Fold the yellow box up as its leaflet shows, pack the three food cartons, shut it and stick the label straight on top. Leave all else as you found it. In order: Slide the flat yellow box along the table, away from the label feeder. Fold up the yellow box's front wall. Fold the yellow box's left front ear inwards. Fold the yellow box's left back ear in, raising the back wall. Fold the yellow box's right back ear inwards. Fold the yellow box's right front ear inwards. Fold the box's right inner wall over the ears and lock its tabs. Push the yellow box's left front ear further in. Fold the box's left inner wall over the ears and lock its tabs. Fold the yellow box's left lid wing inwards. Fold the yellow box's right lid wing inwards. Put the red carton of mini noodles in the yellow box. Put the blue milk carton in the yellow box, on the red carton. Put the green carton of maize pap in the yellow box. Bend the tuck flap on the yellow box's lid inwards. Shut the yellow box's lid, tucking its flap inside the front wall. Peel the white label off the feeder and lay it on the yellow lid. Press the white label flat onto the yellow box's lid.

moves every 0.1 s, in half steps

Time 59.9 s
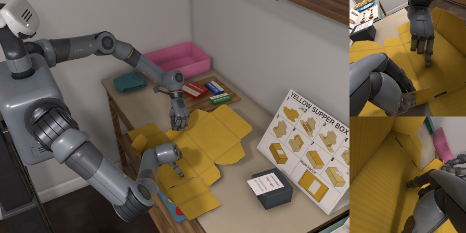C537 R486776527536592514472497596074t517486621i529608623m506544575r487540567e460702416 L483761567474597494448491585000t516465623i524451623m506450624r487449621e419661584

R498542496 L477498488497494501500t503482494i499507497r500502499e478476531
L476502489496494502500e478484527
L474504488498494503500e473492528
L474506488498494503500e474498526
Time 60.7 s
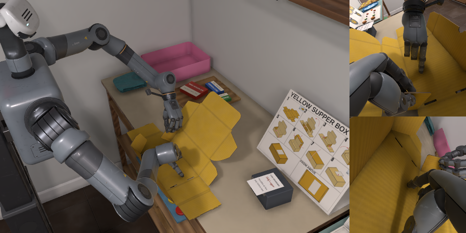C537 R486776527536592514472497596074t516486621i529608622m506544575r487540567e460702416 L477760563476597492444492582000t515465623i524451623m506450624r487448620e412657592

Ri500501499 L499506502
Ri500501499
R500542496i500501499
Rt504505502i500501499 Lt507474489i499513494m500508496
Ri500501499 Lt508471487i499515493m500509495
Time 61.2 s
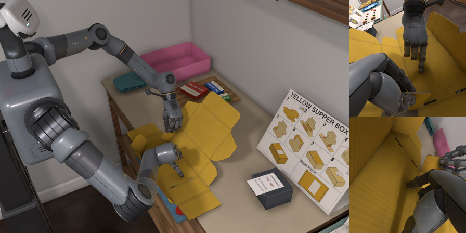C537 R486776527536592514472496596074t516486620i529607623m506544575r487540567e460702416 L477760563476597492444492582000t515464623i524451623m506450624r487448620e411657592

Ri500501499 L497508498502498497500t508469486i499516493m500510495
L490510494511498486500m500511495
L482512491517498477500i499517492
L479514489516498475500t508469485
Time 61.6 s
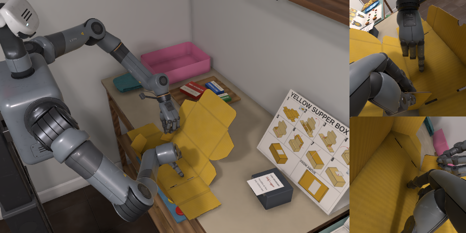C537 R486776527536592514471496596074t516486621i529607623m506544575r487540567e460702417 L475761561489599501441493581000t516464623i524452624m506450625r487448621e407653596

Rt505506501 L479518489516498475500
L478520490517498473500
Ri500502498 L476522489516498472500
Rt505506502 L476524489514498474500
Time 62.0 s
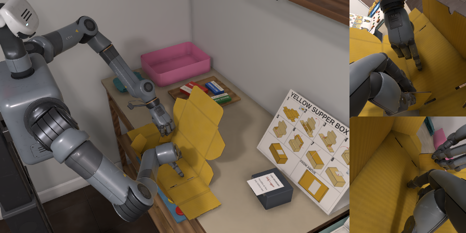C537 R486776527536592514472497596074t516486621i529608623m506544575r487540567e460702417 L471762558511598514439496579000t516464623i524452624m506450625r487448620e398653602

L478528490514496474500
L478530490514496474500
L482528495511498479500
hold
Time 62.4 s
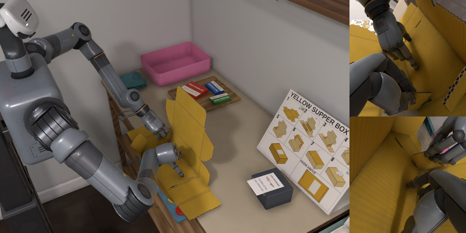C537 R486776527536592514471496596074t516486621i529607623m506544575r487540567e460702417 L467765556529593524437499578000t516464623i524452624m506450624r487448620e389661606

Rt505506501
hold
hold
Rt505506502 Lt509468485m500511494r500501500
Ri500501499
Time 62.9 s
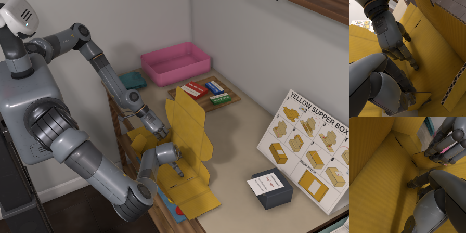C537 R486776527536592514471497596074t516486621i529608623m506544575r487540567e460702417 L467765556529593524437499578000t516464623i524452624m506450624r487448621e388661606

Rt506506502i500501499
L500516504500498504500
L498524506501498506500
Rt506506502 L500532504502498508500
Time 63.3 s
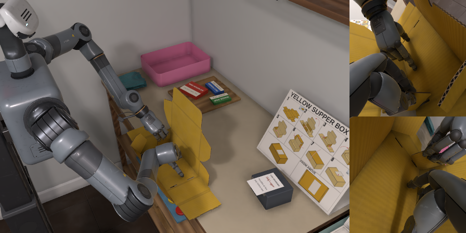C537 R486776527536592514471497596073t517486621i529608623m506544575r487540567e460702417 L466766555527593525437498578000t517464623i524452624m506451624r487448621e389661605

Rt506505501i500501499 L505534508505498510500
Ri500501499 L512534510510498511500
R500544496493500503500i500501499 L516534515513498513500i499517491r500503499
R500546496t506505501 L519538519513498513500t503469485m500508496
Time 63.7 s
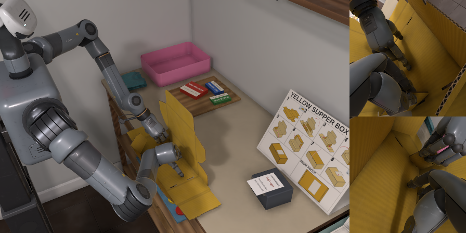C537 R486776527537592514472497596073t516487621i529608622m506544575r487540567e460702417 L466768554521592532438488577000t518465623i524452624m506453623r487450620e399656601

Ri500500499 L520544520513498513500
L520544525510498511500
R499548497 L518540528505498508500r500502499
Ri500499500 L516536527
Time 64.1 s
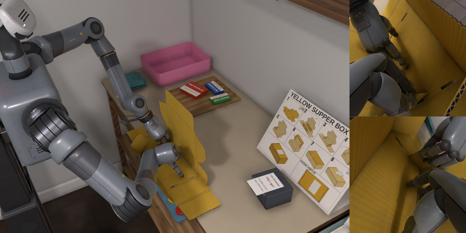C537 R486776526537592514472497596073t516487621i529609622m506544575r487540567e460702417 L467770554517591537438480576000t517468623i523455622m506455621r487452619e408651596

Rt507504501i500499500
hold
R502548497t508504501i500499500
Ri500498500
Ri500498500 L515536529
Ri500498500
hold
Rt509504501i500498500
Ri500498500
Ri500497500 Lt505466485i500504499
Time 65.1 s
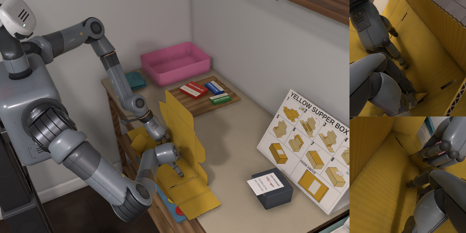C537 R486776527537592514472497596073t516487621i529609622m506544575r487540567e460702417 L467770554516591537438480576000t517468623i523455622m506455621r487453619e408651596

Lt504470488i501494501
Li501494501
R500548496 Li501486504
Ri500497500 Li501486504m500508497
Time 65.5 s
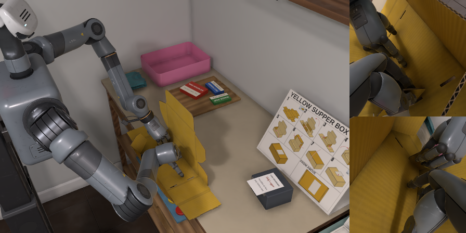C537 R486776527537592514471497596074t517486621i529608623m506544575r487540567e460702417 L467771555517591537439480576000t518463622i524441627m506450623r487452619e408652596

Li501486503m500507497
Rt509505501 Li501486501r500501500
Lt503477490i501489501
Li501489501
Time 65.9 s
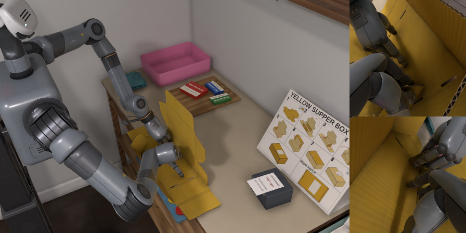C537 R486776527536592514471497596074t517486621i529608623m506544575r487540567e460702417 L468771555517591537439480577004t519460621i526430629m506448624r487451620e408653596

Li501489500
hold
Ri500497501
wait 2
L507526519
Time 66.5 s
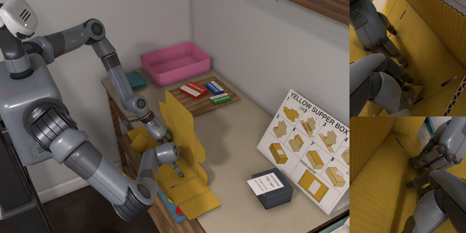C537 R486776527536592514471497596074t517486620i529608623m506544575r487540567e460702417 L468771555517591537439480577007t519459621i526424629m506447624r487451620e407653596

L507530519
L505534518
Ri500496501 L505536518
L505536518
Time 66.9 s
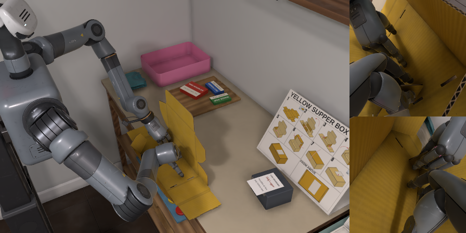C537 R486776527537592514471497596074t517486620i529608623m506544575r487540567e460702417 L468772555518591537439480577007t519459621i526424629m506447624r487451620e407654596

L505534518
L504534517
L504536517
L504536517
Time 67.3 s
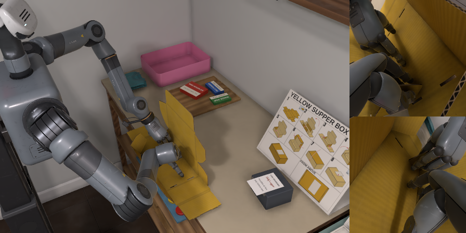C537 R486776527537592514471497596074t517486620i529608623m506544575r487540567e460702417 L468773556518591537439480577007t519459621i526423629m506447624r487451620e407655596

L505534515
L505532515
hold
L502532515i501488499
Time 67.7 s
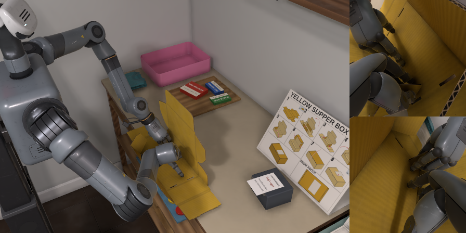C537 R486776527537592514471497596074t517486620i529608623m506544575r487540567e460702417 L468774556518591537439481577007t519459621i526423629m506447624r487451620e407656596

hold
hold
L503532514501496506500i501488499
L503530514505496510500i501488499m500509497
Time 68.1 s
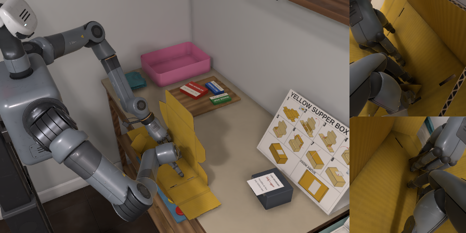C537 R486776527537592514471497596074t517486620i529608623m506544575r487540567e460702417 L468774556518591538438480576008t519458621i526421629m506447625r487451620e407655596

L502530515510498514500i501487499
L501530517514498516500
L500532519515496514500i501485498
L499534521510496511500i501487498
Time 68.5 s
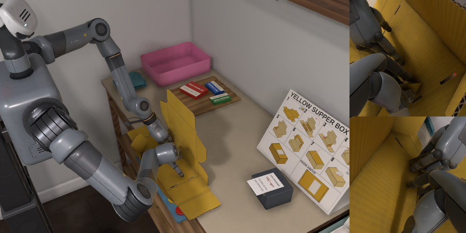C537 R486776527537592514471497596074t517486620i529608623m506544575r487540567e460702417 L468773556512589544440472575008t519457621i527419629m506445626r487450620e415649589

Rt509505502 Lm500510496
hold
Lm500510496
hold
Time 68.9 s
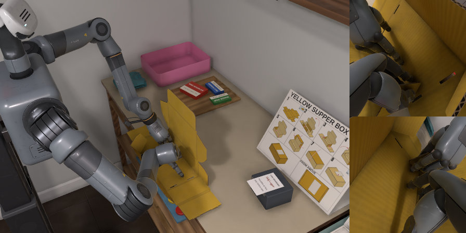C537 R486776527536592515471496596074t517485621i529607623m506544575r487540567e460702417 L468773556512589544441471575009t519456621i527418629m506444626r487450620e415649589

Ri500498500
Ri500498500
Ri500498500
Ri500498500
Ri500498500
Re478526505
Re459540505
Ri500499500e448548507
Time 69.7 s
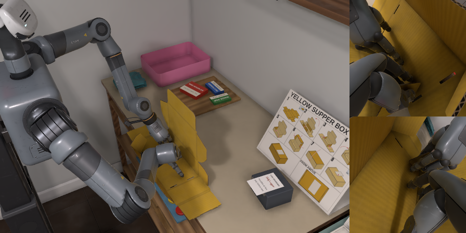C537 R486776527536592515471496596073t517486621i529607623m506544575r487540567e457705417 L468773556512589544441471575009t519456621i527418629m506444626r487450620e415649589

Re443548511 L498534518
R500550493t509505501e441546515
Re454534513
hold
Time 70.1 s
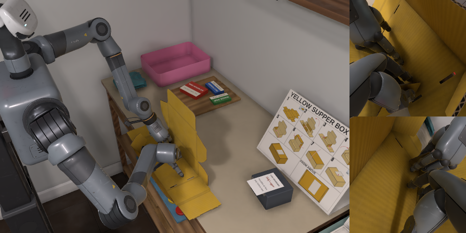C537 R486776527537592514471497596073t517486621i529608623m506544575r487540567e448712418 L468773556512589544440471575009t519456621i527418629m506444626r487450620e415649589

hold
R499550494
R501544491t503514504i499495502
R505522482493506507500t501515503i499489502
R511502464494514510500t500514503i498486503
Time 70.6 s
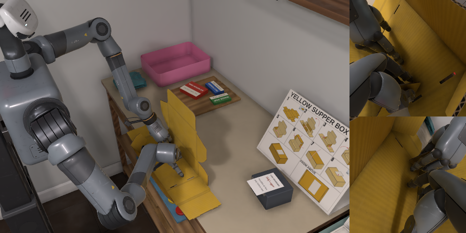C537 R486776525535593513473497596069t515491622i529610622m506544575r487540567e447712417 L468773556512589543441471575008t519456621i527419629m506444626r487450620e415649589

R523492441497522512500i498484503
R534486424498530515500t501505500 L497532519
R536480421498534518500i499495500 L497530519
R535478423498534518500t500502500
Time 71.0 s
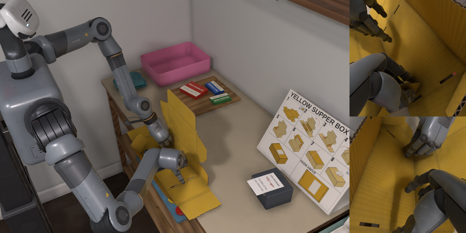C537 R491772509526596505494496600050t517502624i528593625m506544575r487540567e443709406 L468773556511589543441471575008t519456620i527419629m506444626r487450620e415648589

R536478425498534518500t501518500i499480500m500500498r500500498
R533482429500532519500t500499500i500499500m500499500r500500501
R533488441503530521500t500496500i500503500r500500501e485484467
R532494457507526523500m500500501r500500501
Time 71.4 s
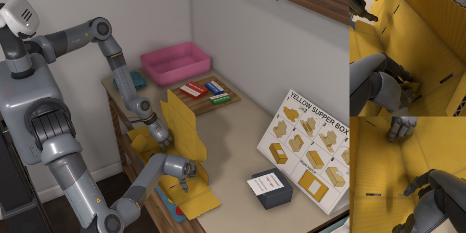C537 R497767493513599502519496598043t517506624i527588625m506543575r487540567e440704397 L468773556511589544441471575008t519456620i527419629m506444626r487450620e415648589

R530502472512524526500
R527506479514522526500
R526506481514520526500
R526506481513520527500
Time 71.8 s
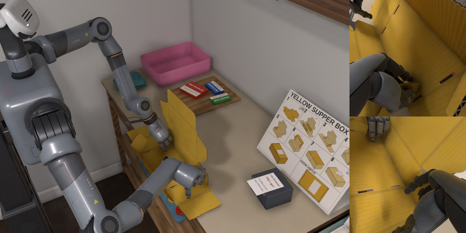C537 R502767487494599511536492593049t517502624i528590625m506544575r487540567e440702394 L468773556511589543441471575008t519456620i527419629m506444626r487450620e415648589

R527506479515522529500
R527508479516522527500
R525508480514522526500
R525508480513522527500
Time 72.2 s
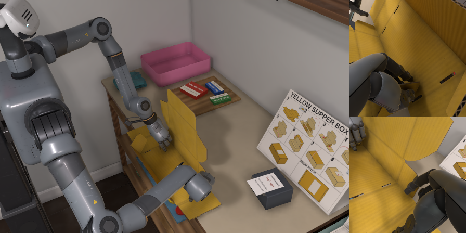C537 R506767482477594525553490584049t517502624i528590625m506544575r487540567e441702394 L468773556511589543441471575008t519456620i527419629m506444626r487450620e415648589

R526508478515522529500
R526508478516520527500
R525508480514520526500
R525508480513522527500
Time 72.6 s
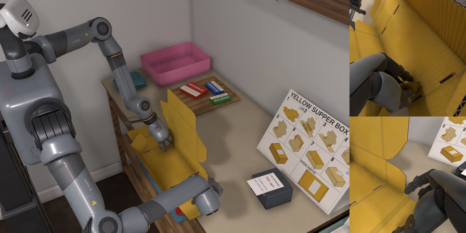C537 R510768477464584541567493574049t517502624i528590625m506544575r487540567e441703395 L468773556511589543441471575008t519456620i527419629m506444626r487450620e415648589

R525508480515522529500
R527508496513518525500
R531506541509512515500
R524504577505504508500
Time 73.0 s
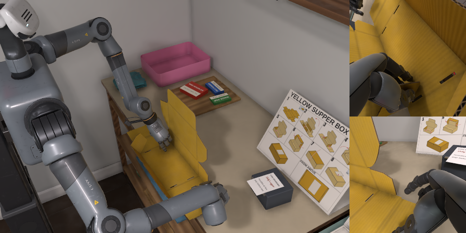C537 R515768478456572554577499564049t517502624i528590625m506544575r487540567e443705400 L468773556511589544441471575008t519456620i527419629m506444626r487450620e415648589

R501504581
R476504560
R463504529496502495500
R455504504492502490500
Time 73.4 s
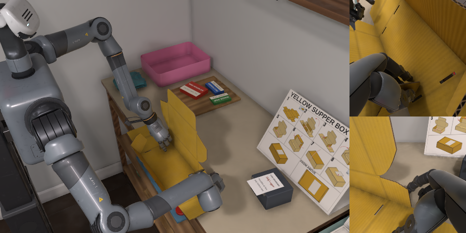C537 R511768490456572554577499563049t517502624i528591625m506544575r487540567e443707403 L468773556511589543441471575008t519456620i527419629m506444626r487450620e415648589

R447504494488500485500
R443504497485500479500
R446504506482500477500i500498500
R453502515479502477500
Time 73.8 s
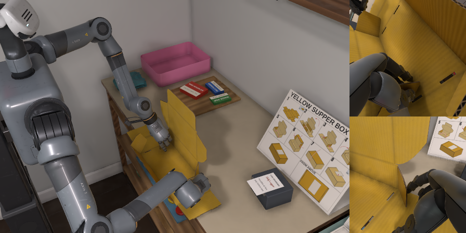C537 R499768488469583546578494563050t517502624i528592625m506544575r487540567e432705393 L468773556511589543441471575008t519456620i527419629m506444626r487450620e415648589

R458502525476506478500i500497500 L498528518
R463502536476508478500i500497500 L497530519
R469500542475510479500
R474500545474512481500
